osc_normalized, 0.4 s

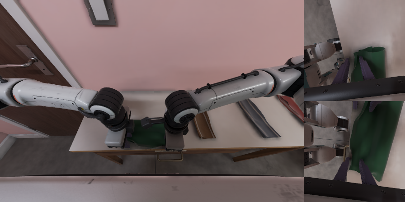R 273 -67 816, -3 0 -100, 100 -4 -3, 34. L 281 105 816, -3 0 -100, 100 -4 -3, 34. Base. Head 0 52. Camera 145 0 1270, 61 0 -79, 0 -100 0

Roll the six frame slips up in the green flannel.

[-0.157, 0.007, -0.006, -0.002, 0.085, 0.000, 0.47, -0.165, 0.006, 0.000, 0.003, 0.090, -0.001, 0.47, 0.000, 0.000, 0.000, 0.000, 0.000]
